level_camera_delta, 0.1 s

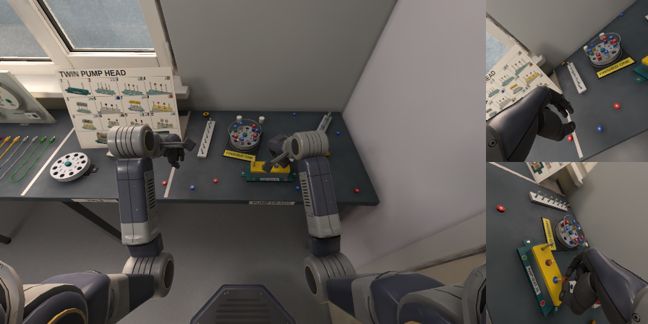R 125 553 436, 18 98 11, -48 -1 88, 2, tips 17 34 107, 19 56 108, 7 45 66, -10 41 59, -21 40 53. L -206 502 393, 0 100 -1, 0 -1 -100, 14, tips 15 -32 125, 24 -61 126, 6 -62 126, -10 -40 66, -21 -39 59. Base. Head 0 52. Camera 636, 0 79 61, 100 0 0

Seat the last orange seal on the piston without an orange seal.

R498504500500500500498t500503499i500497498m500500500r500500500l501499500 L500500500500500500499t500500500i500500500m500500500r500500500l500500500 B500500500
